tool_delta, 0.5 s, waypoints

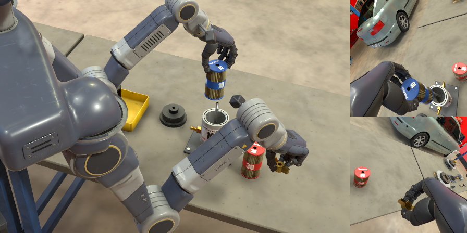R 281 902 837, 0 100 0, 86 0 51, 14, tips 15 32 124, 23 60 125, 6 62 125, -10 43 56, -22 42 51. L 147 845 1148, 0 100 1, -90 0 -44, 49, tips 15 -16 124, 21 -79 125, 4 -80 125, -13 -72 122, -28 -75 109. Base. Camera 1145, 2 67 74, 100 -4 0

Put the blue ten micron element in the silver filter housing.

R500500500500500498486t501511497i499496499m500494497r500500500l501499501 L522498502500501504486t501480496i499512498m501509498r500500500l500500500
